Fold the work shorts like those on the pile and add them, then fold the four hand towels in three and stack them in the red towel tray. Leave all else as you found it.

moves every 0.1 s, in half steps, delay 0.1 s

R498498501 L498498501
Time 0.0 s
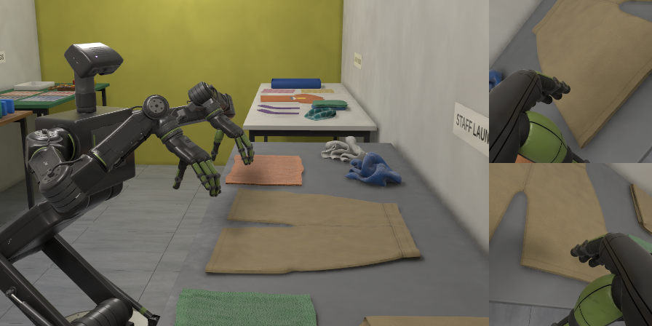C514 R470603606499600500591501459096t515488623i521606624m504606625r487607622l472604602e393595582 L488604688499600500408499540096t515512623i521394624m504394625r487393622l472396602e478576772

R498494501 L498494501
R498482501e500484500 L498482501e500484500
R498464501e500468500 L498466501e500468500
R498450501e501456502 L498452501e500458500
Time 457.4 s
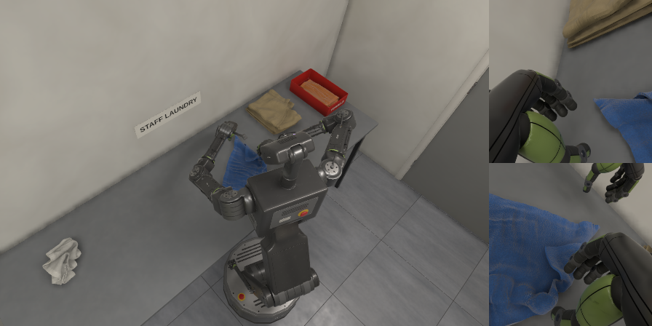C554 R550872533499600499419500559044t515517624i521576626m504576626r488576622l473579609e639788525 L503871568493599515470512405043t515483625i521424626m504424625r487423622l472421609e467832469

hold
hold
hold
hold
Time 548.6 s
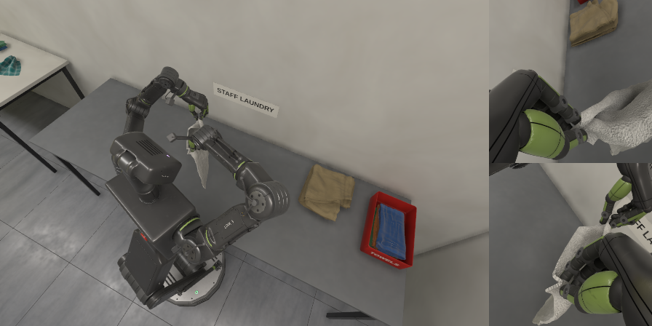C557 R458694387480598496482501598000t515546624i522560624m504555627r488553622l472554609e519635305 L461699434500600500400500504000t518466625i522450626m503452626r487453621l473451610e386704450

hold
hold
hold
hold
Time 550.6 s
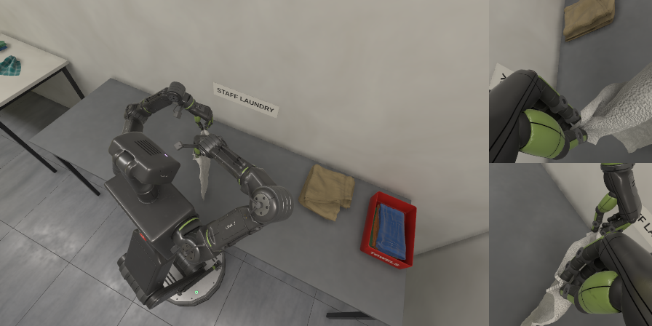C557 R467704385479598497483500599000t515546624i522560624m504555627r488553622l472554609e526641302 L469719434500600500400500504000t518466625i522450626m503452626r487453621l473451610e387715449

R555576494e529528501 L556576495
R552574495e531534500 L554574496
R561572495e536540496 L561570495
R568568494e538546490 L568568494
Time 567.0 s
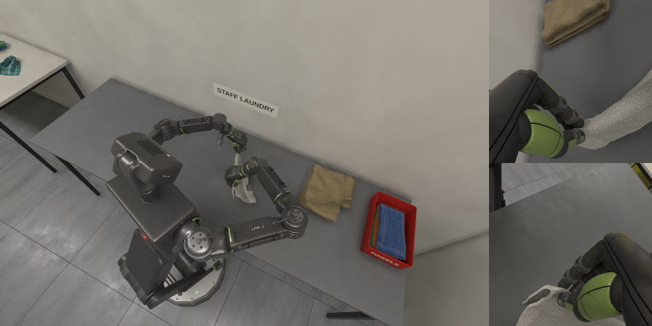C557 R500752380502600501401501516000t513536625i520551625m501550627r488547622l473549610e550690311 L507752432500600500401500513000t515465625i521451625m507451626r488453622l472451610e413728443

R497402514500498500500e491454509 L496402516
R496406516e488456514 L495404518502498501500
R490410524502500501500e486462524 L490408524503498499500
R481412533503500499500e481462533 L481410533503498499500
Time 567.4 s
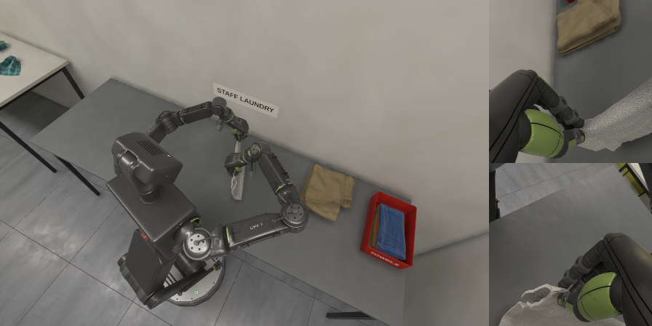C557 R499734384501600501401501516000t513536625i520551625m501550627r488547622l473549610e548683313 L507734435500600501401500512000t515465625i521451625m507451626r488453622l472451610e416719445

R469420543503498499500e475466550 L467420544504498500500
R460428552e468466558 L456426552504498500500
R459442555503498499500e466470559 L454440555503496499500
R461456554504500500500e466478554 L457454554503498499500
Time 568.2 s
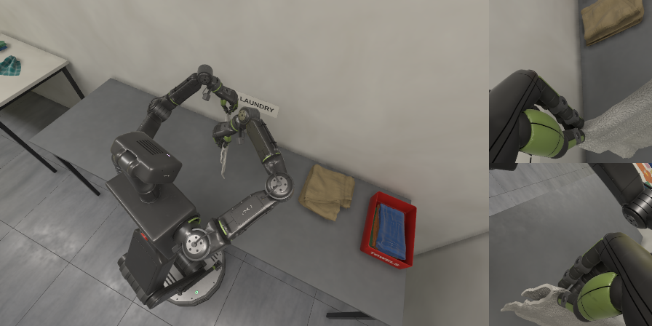C557 R485708407501600506401501514000t513536625i520551625m501550627r488547622l473549610e533670336 L492708458501600505400500509000t515465625i521451625m507451626r488453622l472451610e409704449

R477486536504500500500 L477486537
R479490532 L478488534502498501500
R484492528 L481492529504498500500
R487494525502498501500 L485494526
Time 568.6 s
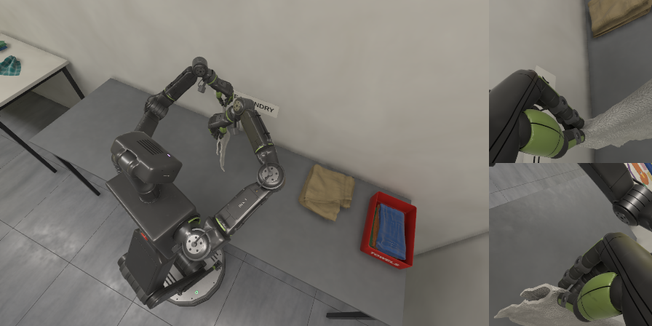C557 R481706415501600507401500513000t513536625i520551625m501550627r488547622l473549610e528670343 L487706467500600507400500507000t515465625i521451625m507451626r488453622l472451610e406702450

R488496523 L486494524
R487498521503500499500 L487494521
R493498510 L493496510
L496498500
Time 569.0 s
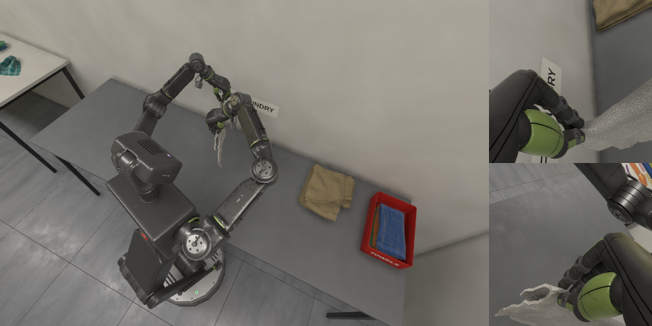C557 R478705421501600508401500513000t513536625i520551625m501550627r488547622l473549610e524670347 L484705473501600508400500506000t515465625i521451625m507451626r488453622l472451610e405702450

hold
hold
hold
R499498497
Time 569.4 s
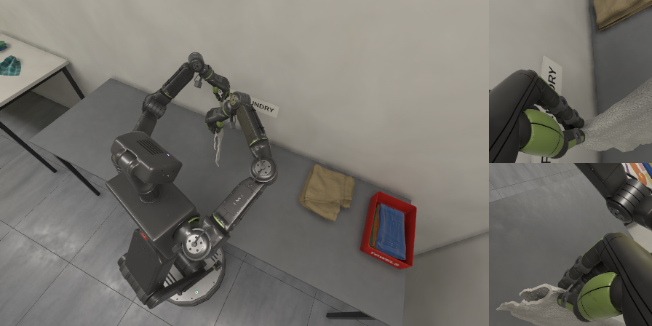C557 R478705421501600509401500513000t513536625i520551625m501550627r488547622l473549610e524670347 L484705473501600509400500506000t515465625i521451625m507451626r488453622l472451610e405702450

hold
hold
hold
hold
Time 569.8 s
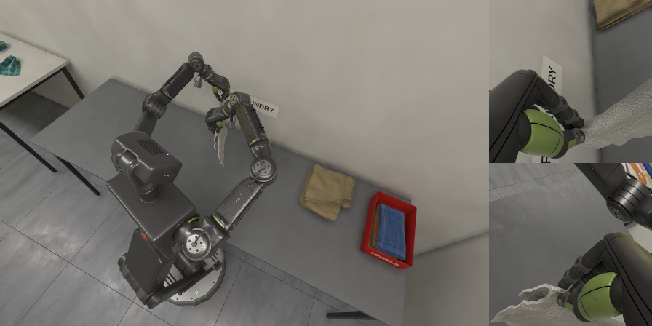C557 R478705421501600509401500513000t513536625i520551625m501550627r488547622l473549610e524670347 L484705473501600509400500506000t515465625i521451625m507451626r488453622l472451610e405702450

hold
hold
hold
hold
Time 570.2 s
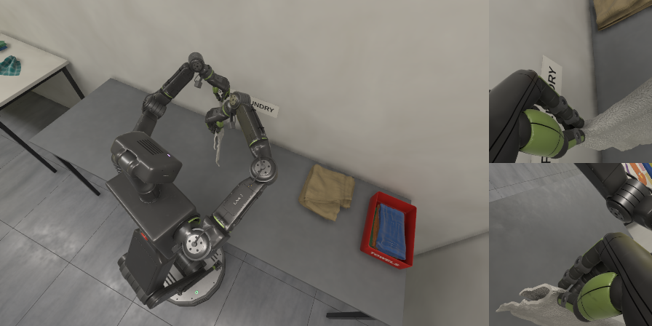C557 R478705421501600509401500513000t513536625i520551625m501550627r488547622l473549610e524670347 L484705473501600509400500506000t515465625i521451625m507451626r488453622l472451610e405702450

hold
hold
hold
hold
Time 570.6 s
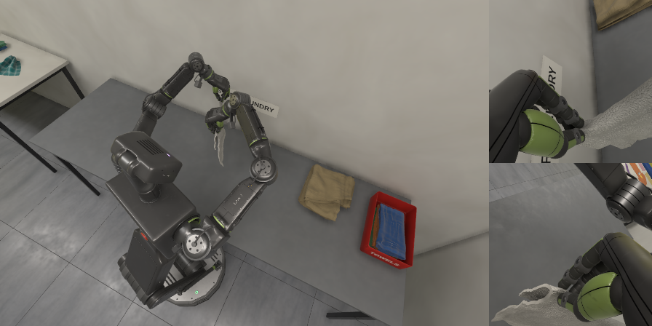C557 R478705421501600509401500513000t513536625i520551625m501550627r488547622l473549610e524670347 L484705473501600509400500506000t515465625i521451625m507451626r488453622l472451610e405702450

hold
hold
hold
hold
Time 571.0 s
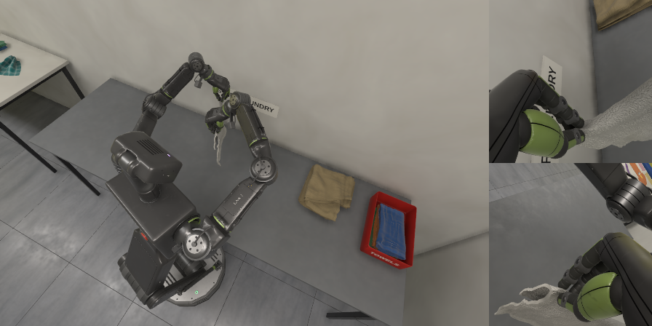C557 R478705421501600509401500513000t513536625i520551625m501550627r488547622l473549610e524670347 L484705473501600509400500506000t515465625i521451625m507451626r488453622l472451610e405702450

hold
hold
hold
hold
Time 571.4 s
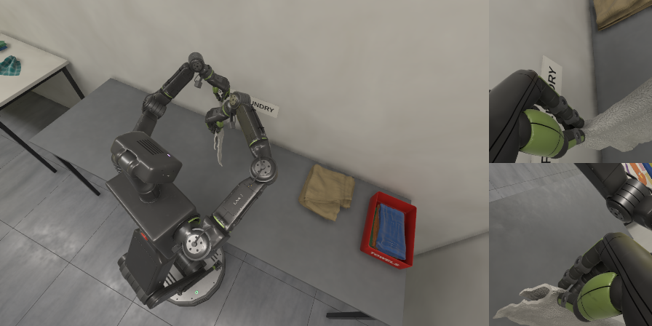C557 R478705421501600509401500513000t513536625i520551625m501550627r488547622l473549610e524670347 L484705473501600509400500506000t515465625i521451625m507451626r488453622l472451610e405702450

hold
hold
hold
hold
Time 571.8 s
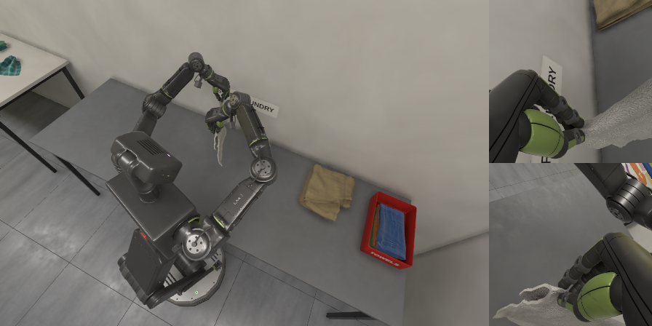C557 R478705421501600509401500513000t513536625i520551625m501550627r488547622l473549610e524670347 L484705473501600509400500506000t515465625i521451625m507451626r488453622l472451610e405702450

hold
hold
hold
hold
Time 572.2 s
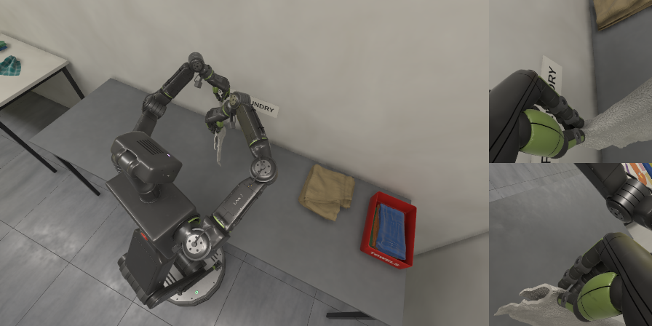C557 R478705421501600509401500513000t513536625i520551625m501550627r488547622l473549610e524670347 L484705473501600509400500506000t515465625i521451625m507451626r488453622l472451610e405702450

hold
hold
hold
hold
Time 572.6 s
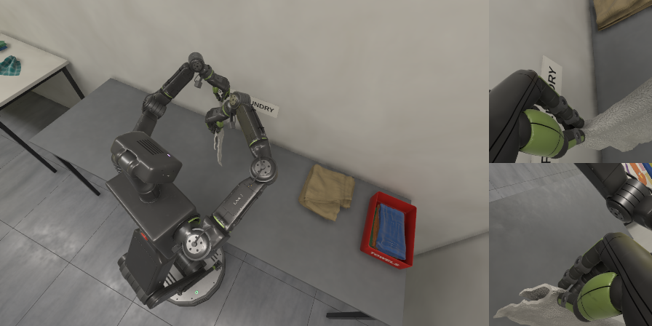C557 R478705421501600509401500513000t513536625i520551625m501550627r488547622l473549610e524670347 L484705473501600509400500506000t515465625i521451625m507451626r488453622l472451610e405702450

hold
hold
hold
hold
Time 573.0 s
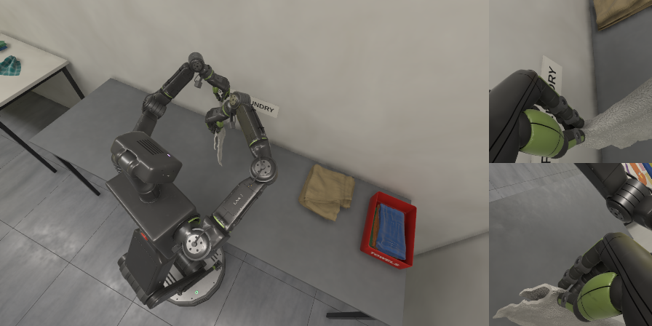C557 R478705421501600509401500513000t513536625i520551625m501550627r488547622l473549610e524670347 L484705473501600509400500506000t515465625i521451625m507451626r488453622l472451610e405702450

hold
hold
B501498499
B504492498
B508484495
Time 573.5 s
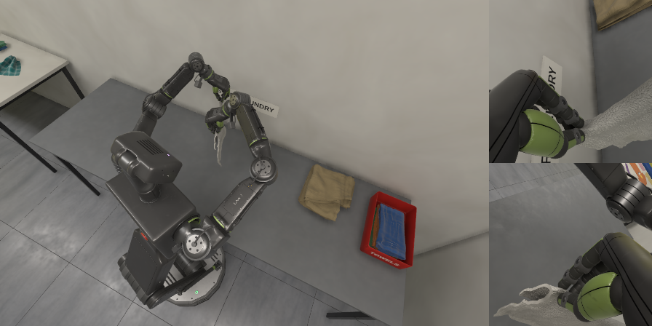C557 R479705421502600509401500513000t513536625i520551625m501550627r488547622l473549610e525670346 L484705473501600509400500506000t515465625i521451625m507451626r488453622l472451610e407702450

B513474492
B517465489
B520457487
B523451485
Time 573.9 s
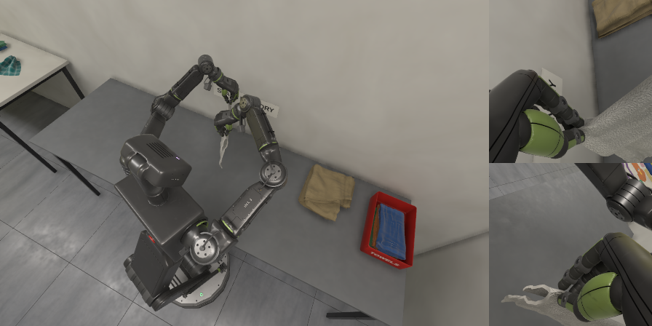C557 R495705415502600508401500516000t513536625i520551625m501550627r488547622l473549610e542670337 L501705466501600509400500509000t515465625i521451625m507451626r488453622l472451610e426701445

B526447484
B528443483
L498498499 B528441482
B528439481
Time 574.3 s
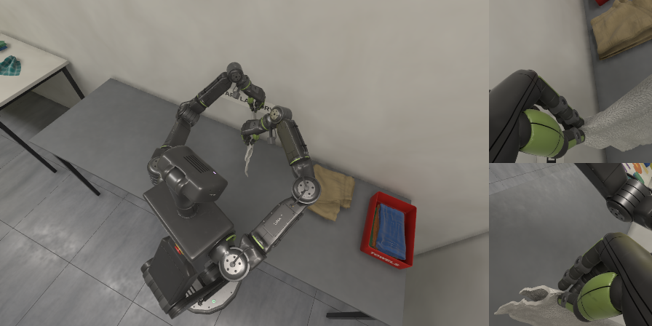C557 R524705402502600508402500521000t513536625i520551625m501550627r488547622l473549610e567670322 L533705453501600509401500514000t515465625i521451625m507451626r488453622l472451610e458702435

B528440481
B528442482
B526445483
B523451485
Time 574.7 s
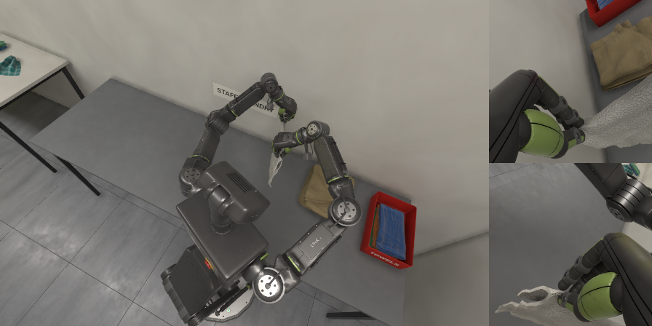C557 R556705386502600508403500526000t513536625i520551625m501551627r488547622l473549610e593670305 L568705436502600509402500520000t515465625i521451625m507451626r488453622l472451610e490702424

B521457487
B518463489
B514471491
B509481494
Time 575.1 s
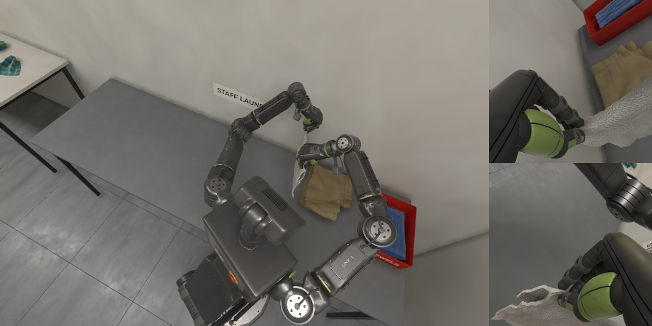C557 R577705374503600508405500530000t513536625i520551625m501551627r488547622l473549610e610670293 L591705424502600509403500523000t515465625i521451625m507451626r488453622l472451610e510702415

B505490497
B503495499
B506493497
B512485494
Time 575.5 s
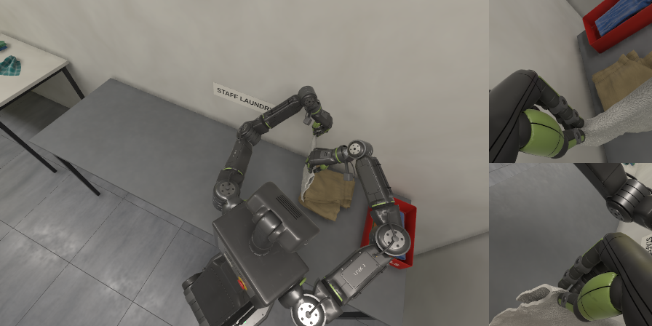C557 R581705371503600508405500531000t513536625i520551625m501551627r488547622l473549610e614670290 L596705421502600508403500524000t515465625i521451625m507451626r488453622l472451610e515702413

B518476491
B524468489
B529461486
B533455484
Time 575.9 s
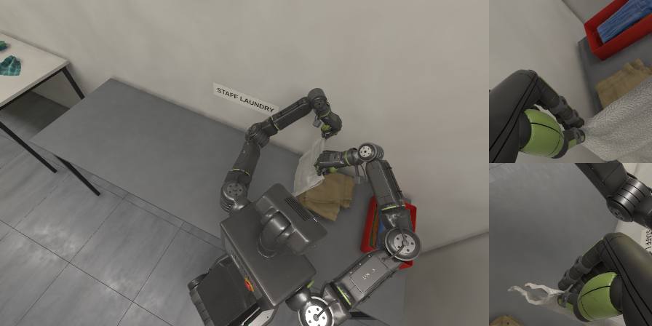C557 R598705365503600508406500534000t513536625i520551625m501551627r488547622l473549610e630671281 L614705414502600508404500527000t515465625i521451625m507451626r488453622l472451610e536701407

B536451483
B538449482
B540447481
B540446480
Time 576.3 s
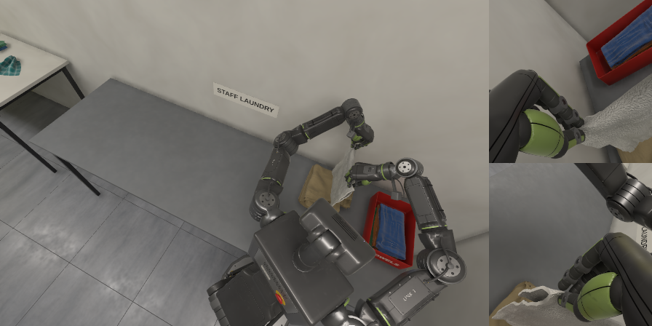C557 R627705351504600508408500538000t513536625i520551625m501551627r488547622l473549610e655670266 L646705400503600508405500532000t515465625i521451625m507451626r488453622l472451610e568702397

B539446480
B538449481
B536452483
B532457485
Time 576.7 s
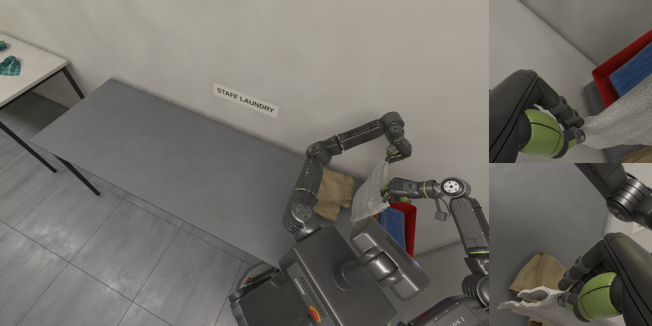C557 R658705334504600508410500544000t513536625i520551625m501551627r488547622l473549610e680670248 L680705382503600508407500538000t515465625i521451625m507451626r488453622l472451610e601702384

B527463487
B523470489
B517478492
B511485494
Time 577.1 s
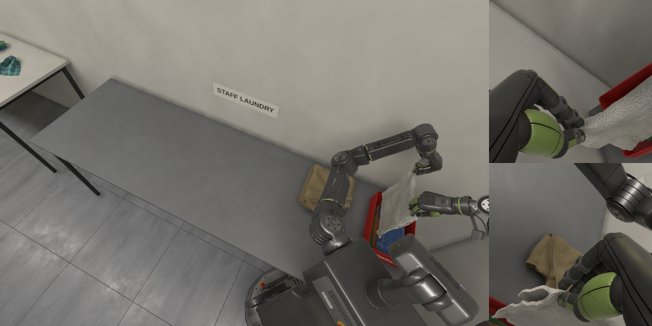C557 R678705322504600508412500547000t513536625i520551625m501551627r488547622l473549610e695670237 L701705369503600508409500541000t515465625i521451625m507451626r488453622l472451610e620702376

B505493497
hold
hold
hold
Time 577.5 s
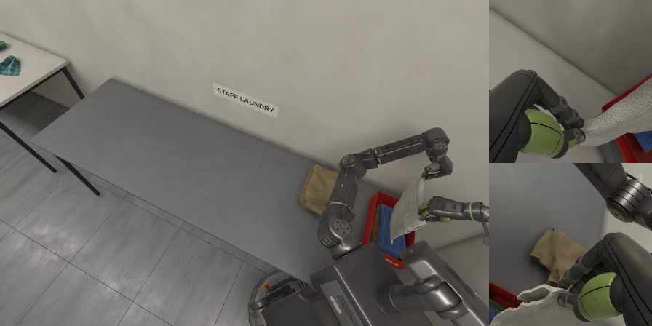C557 R681705320504600508412500548000t513536625i520551625m501551627r488547622l473549610e696670235 L704705367504600508409500542000t515465625i521451625m507451626r488453622l472451610e622702375

hold
hold
hold
hold
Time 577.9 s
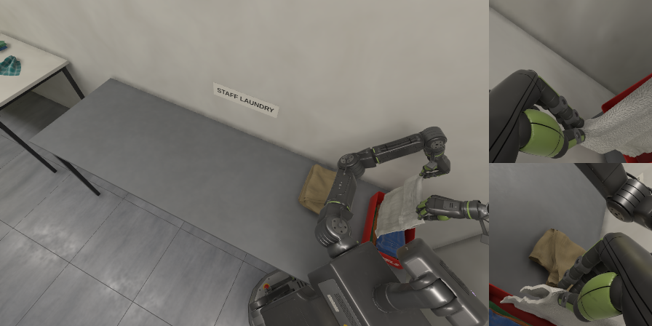C557 R681706321504600508412500548000t513536625i520551625m501551627r488547622l473549610e697670235 L705705367504600508409500542000t515465625i521451625m507451626r488453622l472451610e623702374

hold
hold
hold
R500498496
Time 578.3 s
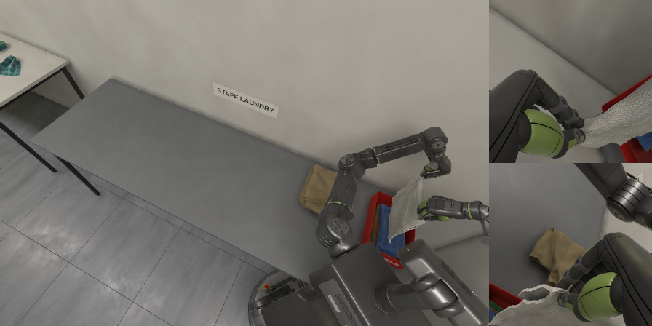C557 R681705321504600508412500548000t513536625i520551625m501551627r488547622l473549610e696670235 L704705367504600508409500542000t515465625i521451625m507451626r488453622l472451610e623702374

hold
hold
hold
hold
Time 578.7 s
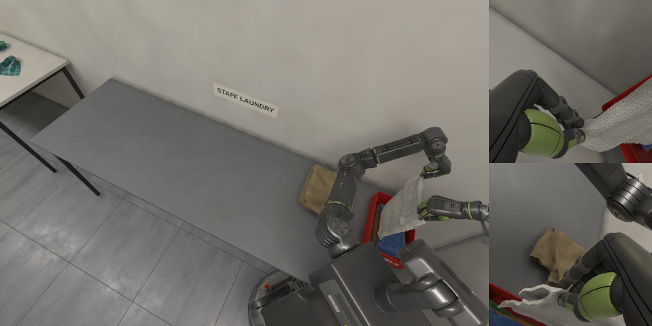C557 R681705321504600508412500548000t513536625i520551625m501551627r488547622l473549610e697670235 L705705367504600508409500542000t515465625i521451625m507451626r488453622l472451610e623702374

hold
hold
hold
hold
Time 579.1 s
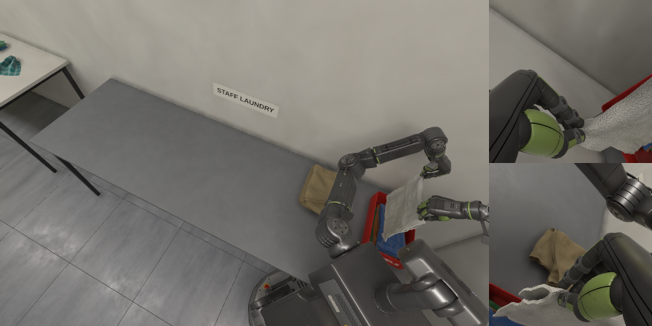C557 R681705321504600508412500548000t513536625i520551625m501551627r488547622l473549610e697670235 L704705367504600508409500542000t515465625i521451625m507451626r488453622l472451610e623702374

hold
hold
hold
hold
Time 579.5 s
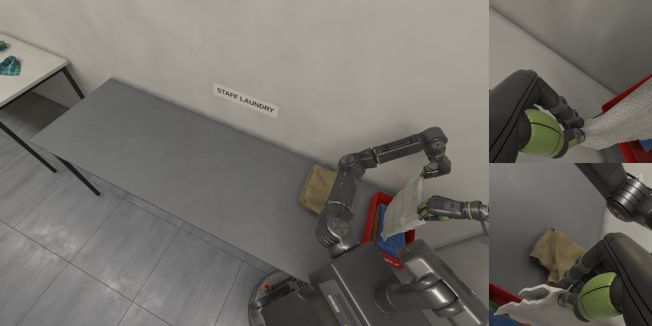C557 R681705321504600508412500548000t513536625i520551625m501551627r488547622l473549610e697670235 L704705367504600508409500542000t515465625i521451625m507451626r488453622l472451610e623702374

hold
hold
hold
hold
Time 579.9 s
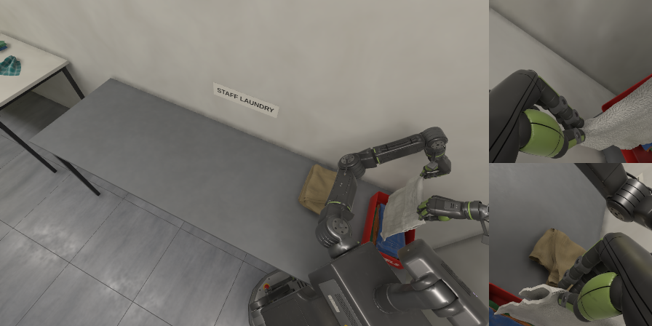C557 R681705321504600508412500548000t513536625i520551625m501551627r488547622l473549610e697670235 L704705367504600508409500542000t515465625i521451625m507451626r488453622l472451610e623702374

hold
hold
hold
hold
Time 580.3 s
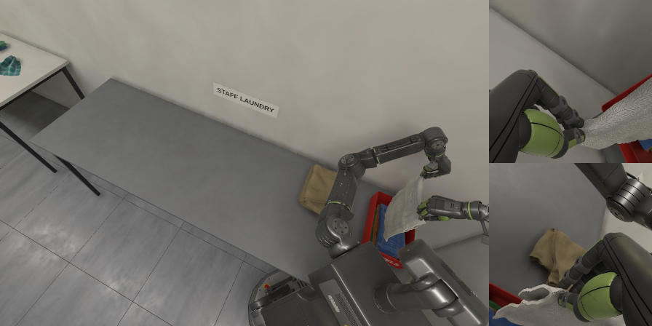C557 R681705321504600508412500548000t513536625i520551625m501551627r488547622l473549610e697670235 L704705367504600508409500542000t515465625i521451625m507451626r488453622l472451610e623702374

hold
hold
hold
hold
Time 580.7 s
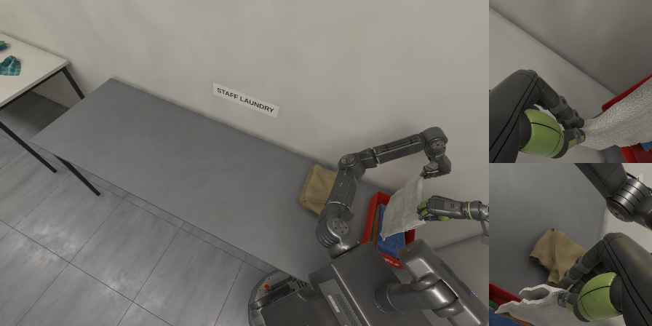C557 R681705321504600508412500548000t513536625i520551625m501551627r488547622l473549610e697670235 L704705367504600508409500542000t515465625i521451625m507451626r488453622l472451610e623702374

hold
hold
hold
hold
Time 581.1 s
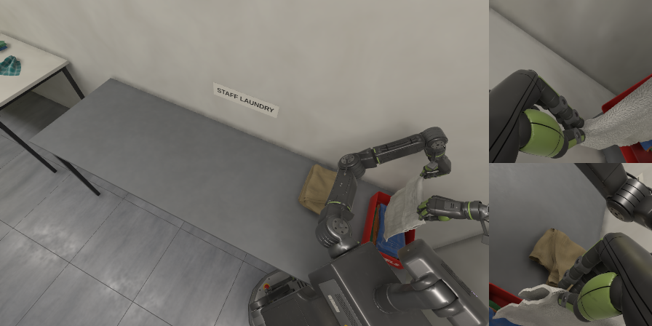C557 R681705321504600508412500548000t513536625i520551625m501551627r488547622l473549610e697670235 L704705367504600508409500542000t515465625i521451625m507451626r488453622l472451610e623702374

hold
hold
hold
hold
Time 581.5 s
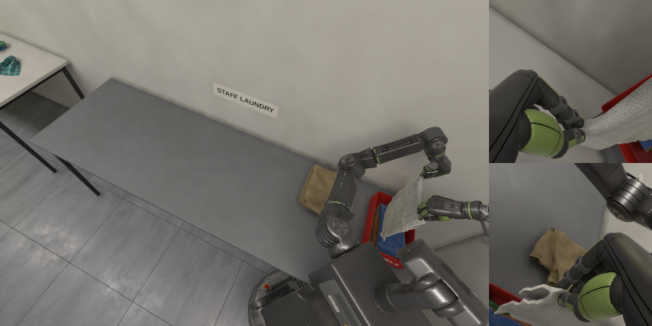C557 R681705321504600508412500548000t513536625i520551625m501551627r488547622l473549610e697670235 L704705367504600508409500542000t515465625i521451625m507451626r488453622l472451610e623702374

hold
hold
hold
R493500492504502497500 L496498489504502497500
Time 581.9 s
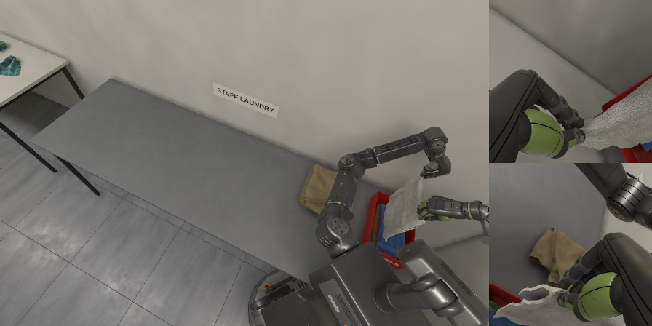C557 R681705321504600508412500548000t513536625i520551625m501551627r488547622l473549610e697670235 L704705367504600508409500542000t515465625i521451625m507451626r488453622l472451610e623702374

R486502484508504497500 L494498481507504495500
R480506478512508495500 L489500477512506495500
R477512479515508492500 L488504474514508494500
R478518486512508495500 L491510482512508495500
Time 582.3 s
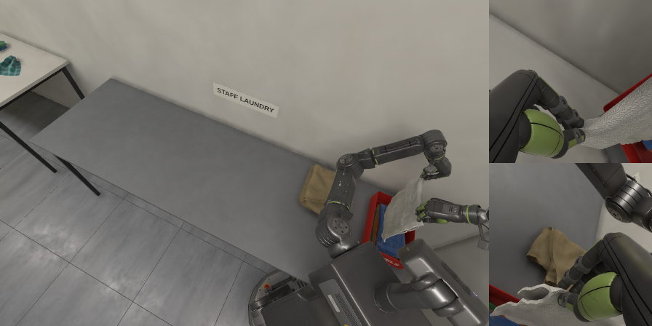C557 R678707318508599514414500551000t513536625i520551625m501551627r488547622l473549610e700670227 L703706364507599514411500545000t515465625i521451625m507451626r488453622l472451610e621703375

R484526496506506496500 L495518493506506496500
R487530503503504499500 L496526500501504498500
R489530504e502506501 L495532502500504500500
R493524501500502500500e501504503 L496528500
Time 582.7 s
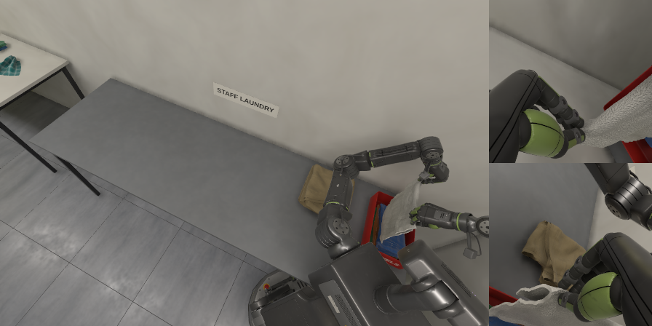C557 R675713318511598518416499555000t512536625i520550625m501551627r488547622l473549610e701671225 L702711363511598517413501549000t515465625i521451625m507451626r488453622l472451610e618707376

R495516497 L495518497
R497508496 L496506496
L497500496
hold
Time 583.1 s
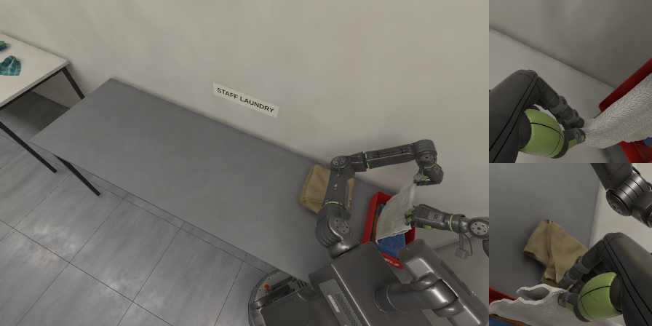C557 R674716319511598518417500555000t512536625i520550625m501551627r488547622l473549610e701672225 L702714363510598518413500549000t515465625i521451625m507451626r488453622l472451610e616709377

hold
R497498496
hold
hold
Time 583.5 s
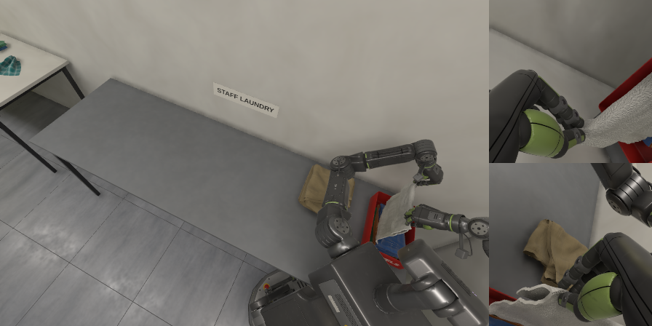C557 R674717319511598517417499555000t512536625i520550625m501551627r488547622l473549610e701672225 L702715364510598517413500549000t515465625i521451625m507451626r488453622l472451610e616709377

hold
hold
hold
hold
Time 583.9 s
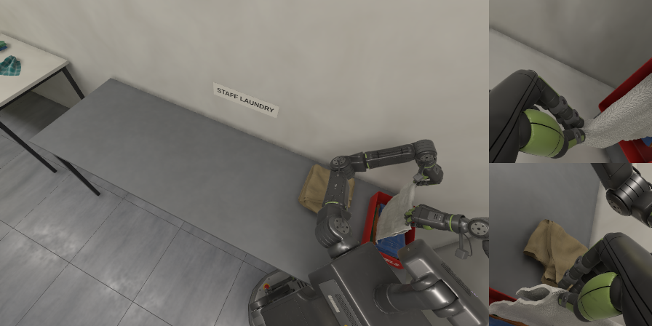C557 R674716319511598518417499555000t512536625i520550625m501551627r488547622l473549610e701672225 L702715363510598517413500549000t515465625i521451625m507451626r488453622l472451610e616709377

hold
hold
hold
hold
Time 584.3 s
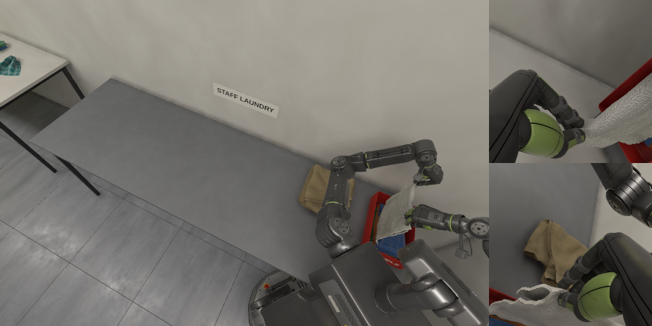C557 R674716319511598518417499555000t512536625i520550625m501551627r488547622l473549610e701672225 L702715363510598517413500549000t515465625i521451625m507451626r488453622l472451610e616709377

hold
hold
hold
hold
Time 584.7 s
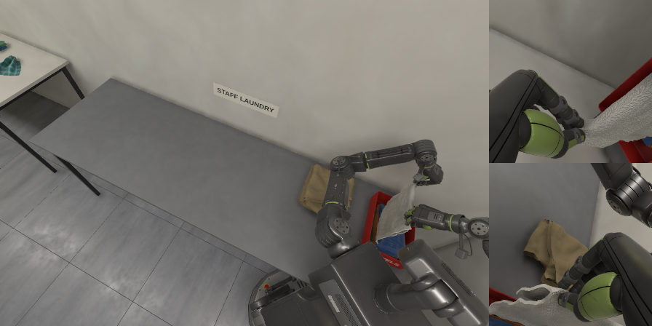C557 R674716319511598518417499555000t512536625i520550625m501551627r488547622l473549610e701672225 L702715363510598517413500549000t515465625i521451625m507451626r488453622l472451610e616709377

hold
L499498497501500498500
R497500496 L497500496
R497504496 L495504497
R494510495500496500500 L488508501500496500500
